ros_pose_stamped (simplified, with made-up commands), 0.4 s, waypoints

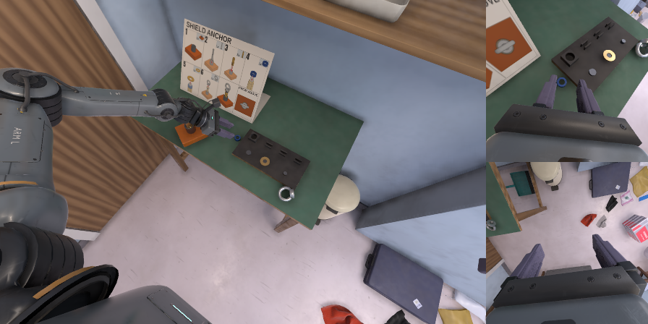R 448 -437 333, 1 1 -100, 1 -100 -1, 94. L 557 322 84, 45 -57 -69, -79 -61 0, 40. Base. Head 33 66. Camera 210 33 770, 34 22 -91, 54 -84 0
right_pose: {position: {x: 0.4483, y: -0.4369, z: 0.3329}, orientation: {x: -1.000, y: -0.007, z: -0.006, w: 0.006}}
right_gripper: {position: 0.0940}
left_pose: {position: {x: 0.5574, y: 0.3224, z: 0.0840}, orientation: {x: 0.826, y: -0.404, z: 0.355, w: 0.171}}
left_gripper: {position: 0.0397}
base: {forward: 0.0000, left: 0.0000, turn_left: 0.000}
head: {pan: 0.576, tilt: 1.149}

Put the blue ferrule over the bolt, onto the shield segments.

right_pose: {position: {x: 0.4483, y: -0.4370, z: 0.3329}, orientation: {x: -1.000, y: -0.007, z: -0.006, w: 0.006}}
left_pose: {position: {x: 0.5694, y: 0.3250, z: 0.0839}, orientation: {x: 0.763, y: -0.512, z: 0.328, w: 0.218}}
base: {forward: 0.0000, left: 0.0001, turn_left: 0.000}
